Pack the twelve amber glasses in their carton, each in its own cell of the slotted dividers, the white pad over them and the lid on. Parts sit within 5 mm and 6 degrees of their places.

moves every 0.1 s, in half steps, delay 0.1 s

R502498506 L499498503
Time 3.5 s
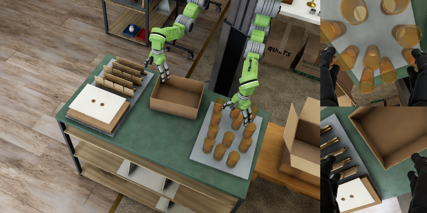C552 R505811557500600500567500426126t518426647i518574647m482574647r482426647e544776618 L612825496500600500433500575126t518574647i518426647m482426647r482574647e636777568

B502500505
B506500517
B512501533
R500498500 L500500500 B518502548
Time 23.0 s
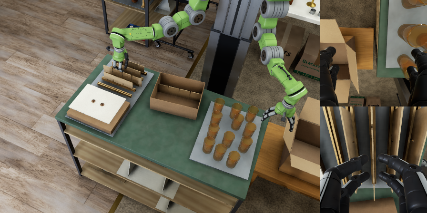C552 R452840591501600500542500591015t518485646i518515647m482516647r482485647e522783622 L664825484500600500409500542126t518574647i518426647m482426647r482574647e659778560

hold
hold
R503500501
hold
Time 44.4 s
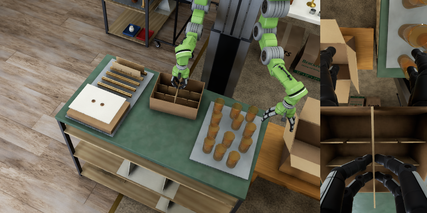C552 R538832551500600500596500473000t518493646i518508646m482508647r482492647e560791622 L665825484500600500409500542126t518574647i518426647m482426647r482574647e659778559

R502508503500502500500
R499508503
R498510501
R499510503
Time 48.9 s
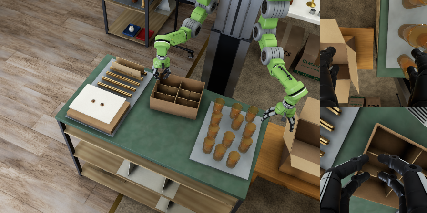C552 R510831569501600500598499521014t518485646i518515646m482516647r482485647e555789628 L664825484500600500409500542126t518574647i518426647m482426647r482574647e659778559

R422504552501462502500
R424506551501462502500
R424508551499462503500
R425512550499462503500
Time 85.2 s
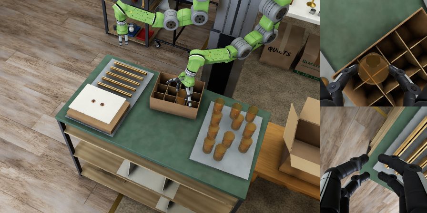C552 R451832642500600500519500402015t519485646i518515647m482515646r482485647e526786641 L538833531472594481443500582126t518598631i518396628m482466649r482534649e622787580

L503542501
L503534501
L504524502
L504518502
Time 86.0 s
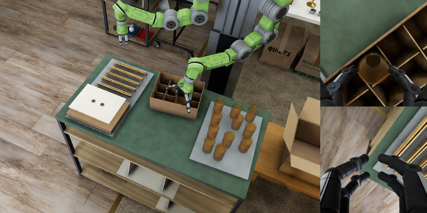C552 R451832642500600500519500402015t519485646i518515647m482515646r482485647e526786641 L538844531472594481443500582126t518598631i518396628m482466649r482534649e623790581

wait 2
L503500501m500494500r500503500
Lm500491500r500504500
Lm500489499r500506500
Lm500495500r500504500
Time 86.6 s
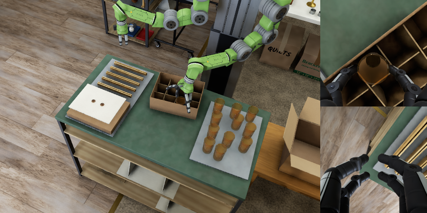C552 R451833642500600500519500402015t519485646i518515647m482515646r482485647e526786641 L538844531472594481443500582126t518598631i518396628m482461649r482536649e623790581

L503498501m500502499r500501499
Lm500507499r500498499
hold
Lm500503499r500499499
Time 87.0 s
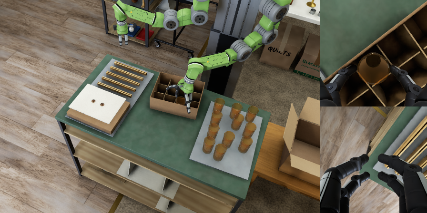C552 R451832642500600500519500402015t519485646i518515647m482515646r482485647e526786641 L538844531472594481443500582126t518598631i518396628m482463648r482537648e623790581

Lm500500499r500500499
hold
Lm500498500
Lm500499500
L503496501
Re497498499 L503478501e496502498
L503456501
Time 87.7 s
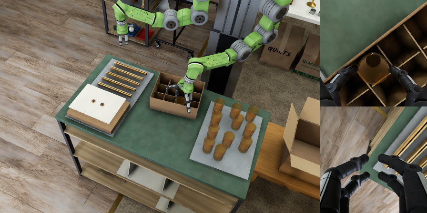C552 R451832642500600500519500402015t519485646i518515647m482515646r482485647e526786641 L538842531472594481443500582126t518598631i518396628m482463647r482537647e623790581

L507436493500502500500
L514430478500506500500
L527446451500510500500
L539470426500514500500
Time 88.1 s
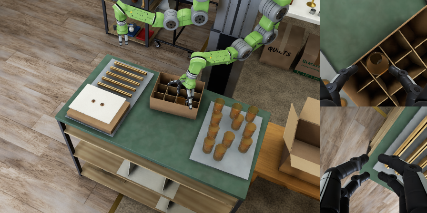C552 R451832642500600500519500402015t519485646i518515647m482515646r482485647e526786641 L541829525471594482446500584126t518598631i518396628m482463647r482537647e623786578

L546484411502514499500
L547488408500514500500
L548492410500516500500
L546496411500516500500
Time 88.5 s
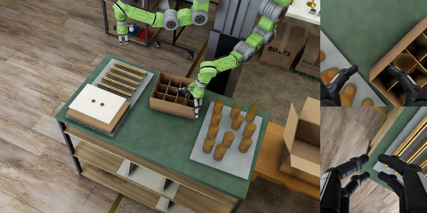C552 R451832642500600500519500402015t519485646i518515647m482515646r482485647e526786641 L551827505469594486457499590126t518598631i518396628m482463647r482537647e624783568

L546500411498514501500
L547506413498514501500
L547512413500514500500
L546516411498514501500
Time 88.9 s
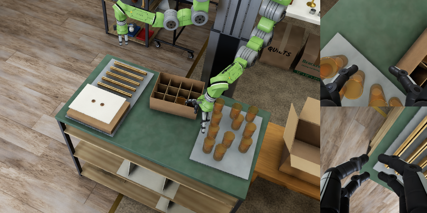C552 R451832642500600500519500402015t519485646i518515647m482515646r482485647e526786641 L560828486468594490468499595126t518598631i518396628m482463647r482537647e625779555

L546520411498514501500
L544520418498514501500
L537514434497512499500
L528508452497508499500
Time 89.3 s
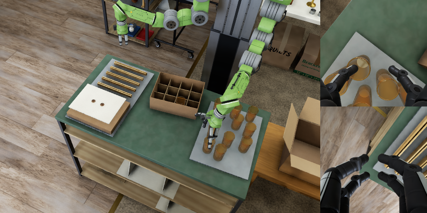C552 R451832642500600500519500402015t519485646i518515647m482515646r482485647e526786641 L569833468466594494478499598126t518598631i518396628m482463647r482537647e626773541

L516504477
hold
L502498503
hold
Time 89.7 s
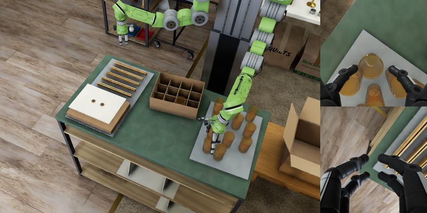C552 R451832642500600500519500402015t519485646i518515647m482515646r482485647e526786641 L571833465466594494480499598126t518598631i518396628m482463647r482537647e626772538

L503500501
L508502497
L513504494
L509510496
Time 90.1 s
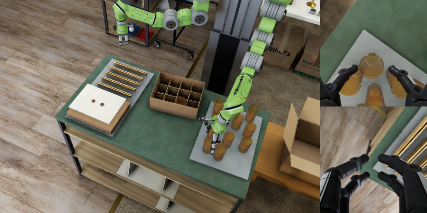C552 R451832642500600500519500402015t519485646i518515647m482515646r482485647e526786641 L572834464466594493479499598126t518598631i518396628m482463647r482537647e626772538

L504518499
L503526501
L503530501
L504530502
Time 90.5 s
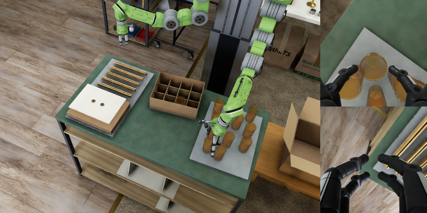C552 R451832642500600500519500402015t519485646i518515647m482515646r482485647e526786641 L572840464467594494480499598126t518598631i518396628m482463647r482537647e626773537

L504524502
L503512501
hold
hold
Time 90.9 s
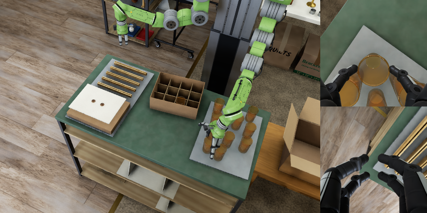C552 R451832642500600500519500402015t519485646i518515647m482515646r482485647e526786641 L572843463466594494479499598126t518598631i518396628m482463647r482537647e626774537

hold
Lm500514500r500486500
hold
Lm500514499r500486499
Lm500517498r500483498
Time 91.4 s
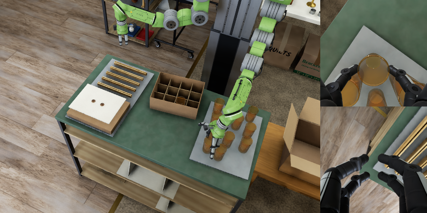C552 R451832642500600500519500402015t519485646i518515647m482515646r482485647e526786641 L572843464466594493479500598126t518598631i518396628m482466648r482534648e626774537

hold
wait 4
L502480503
L502456503
L502428499498496501500
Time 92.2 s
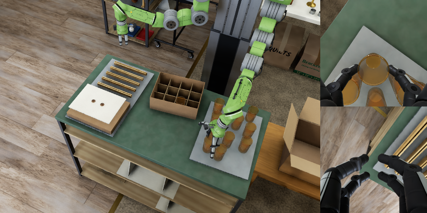C552 R451832642500600500519500402015t519485646i518515647m482515646r482485647e526786641 L572840464466594493479500598126t518598631i518396628m482466649r482534649e626774537

Re499498498 L501408502500492500500e499480503
L500394507500490500500
L492396517500490500500
L473420542502490499500
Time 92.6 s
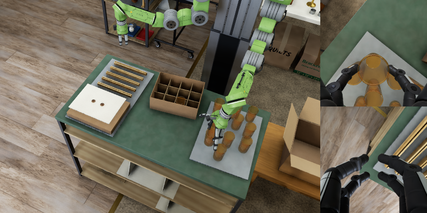C552 R451832642500600500519500402015t519485646i518515647m482515646r482485647e526786641 L572821464467594490473501596126t518598631i518396628m482466649r482534649e627770539

L455450569503490501500
L443474584503488501500
L438488590500488500500
Re499498498 L437498593500490500500e478522553
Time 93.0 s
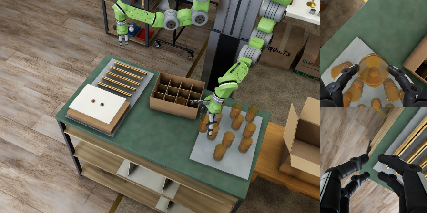C552 R451832642500600500519500402015t519485646i518515647m482515646r482485647e526786641 L561811479468594488465500594126t518598631i518396628m482466649r482534649e624769548

L440500591502490499500e477520549
L442500590502490499500
L440502591501490502500
L439504592501490502500
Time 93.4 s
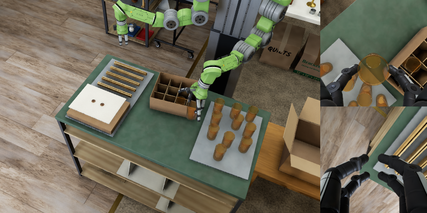C552 R451832642500600500519500402015t519485646i518515647m482515646r482485647e526786641 L545812501469594485456500590126t518598631i518396628m482466649r482534649e618774563

L440504591501490502500
L440506591502488499500
L441508588502488499500
L443508584501490502500
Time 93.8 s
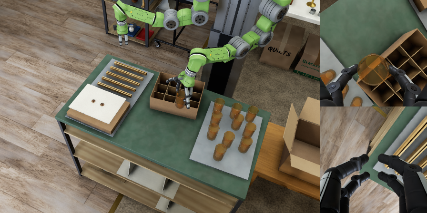C552 R451832642500600500519500402015t519485646i518515647m482515646r482485647e527786641 L531814521471594482448500586126t518598631i518396628m482466649r482534649e613775572

L449506578501492502500
L460504563500494500500
L472502545500496500500
L488500525501498502500
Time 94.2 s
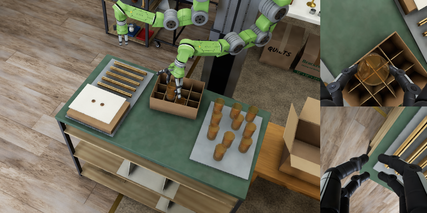C552 R451833642500600500519500402015t519485646i518515647m482515646r482485647e527786641 L522815534472594481444500583126t518598631i518396628m482466649r482534649e609774577

hold
hold
hold
hold
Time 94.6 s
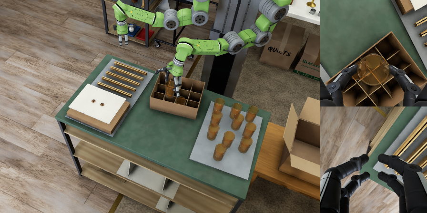C552 R451832642500600500519500402015t519485646i518515647m482515646r482485647e527786641 L521815535471594481444500583126t518598631i518396628m482466649r482534649e608774578

hold
L504510502
L506522501499498498500
L506536501
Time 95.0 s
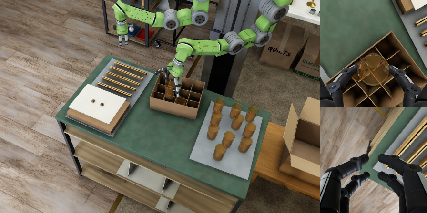C552 R451833642500600500519500402015t519485646i518515647m482515646r482485647e527786641 L521817536472594481444500583126t518598631i518396628m482466649r482534649e608774578

L503544501
L503556501
L504562502
L506558501
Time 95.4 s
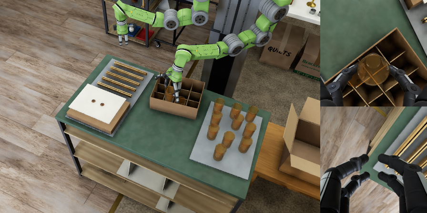C552 R451832642500600500519500402015t519485646i518515647m482515646r482485647e527786641 L521830535473594481443500582126t518598631i518396628m482466649r482534649e609779579

L506550501
L504542502
L504534502
L504524502
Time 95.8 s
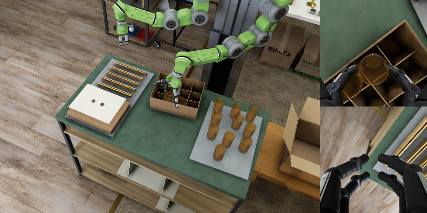C552 R451832642500600500519500402015t519485646i518515647m482515646r482485647e527786641 L522840536473594481443500582126t518598631i518396628m482466649r482534649e610783579

L503518501
L503512501
L503508501
hold
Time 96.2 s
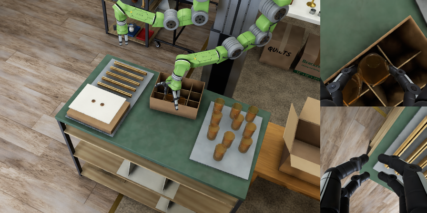C552 R451832642500600500519500402015t519485646i518515647m482515646r482485647e527786641 L522844535472594480443500582126t518598631i518396628m482466649r482534649e610784579

hold
Lm500495500r500502500
Lm500492500r500504500
Lm500490500r500505500
Lm500494500
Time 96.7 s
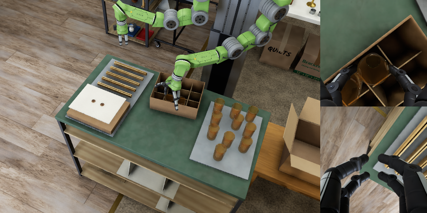C552 R451833642500600500519500402015t519485646i518515647m482515646r482485647e527786641 L522844535472594481443500582126t518598631i518396628m482461649r482537649e610784579

Lm500500499r500501500
L503498501m500503499r500498500
Lm500506499
Lm500506500
Lm500502500r500499499
Lm500499500r500500499
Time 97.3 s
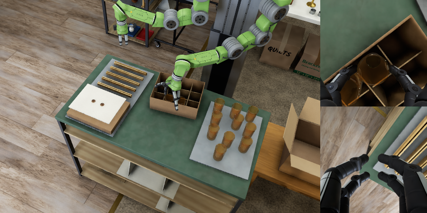C552 R451832642500600500519500402015t519485646i518515647m482515646r482485647e527786641 L522844535472594480443500582126t518598631i518396628m482465648r482536649e610784579

Lm500497499
Lm500497499
L503494501m500499499
L503476501r500501499
L504452499
L514432488
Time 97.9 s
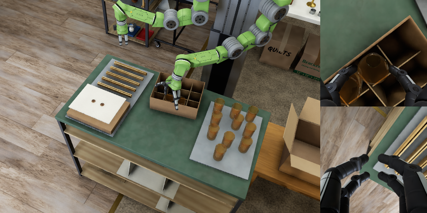C552 R451832642500600500519500402015t519485646i518515647m482515646r482485647e527786641 L522841535472594480443500582126t518598631i518396628m482462647r482537647e610783579

L524428472500502500500
L544450447
L561476425500504500500
L568488415
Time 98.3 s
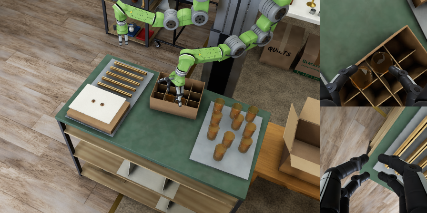C552 R451833642500600500519500402015t519485646i518515647m482515646r482485647e527786641 L527829529472594481444500583126t518598631i518396628m482462647r482537647e613780577

L569490413500504500500
L569492413500504500500
L568494415500504500500
L568496415
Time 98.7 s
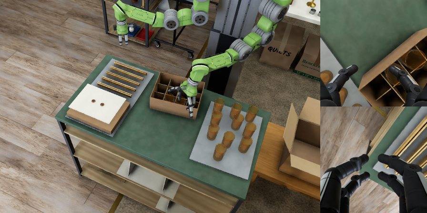C552 R451832642500600500519500402015t519485646i518515647m482515646r482485647e526786641 L543827508470594482447499585126t518598631i518396628m482462647r482537647e620780568

L568498415500504500500
L568502415
L568504415499504498500
L568506415
